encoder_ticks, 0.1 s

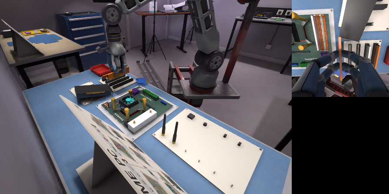R joints 71 21 95 0 64 65, 495 -516 120, 1 -1 -100, -73 -69 0, 0, tips 18 -8 145, 18 8 146, -18 9 146, -18 -7 146. Torso joints 260. Base. Camera 1159 -365 439, -81 -1 -59, -1 100 -1
2858,2282,3129,2050,2776,2791,0,18,-8,145,18,8,146,-18,9,146,-18,-7,146,260,0,0,2048

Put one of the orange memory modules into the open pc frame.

2794,2320,3076,2050,2791,2833,0,18,16,131,18,-26,123,-18,-26,122,-18,28,122,260,0,0,2048
